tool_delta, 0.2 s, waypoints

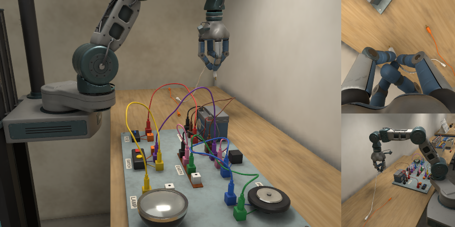R 159 183 1109, 3 100 2, -19 -2 98, 0, tips 0 -20 157, 10 0 157, 0 -23 109, -10 0 157. Base. Camera 1247, 0 32 95, 100 -1 0

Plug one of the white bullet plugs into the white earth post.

R446527491500494509500t500501500i498500499m500500500r502500499 B500500500
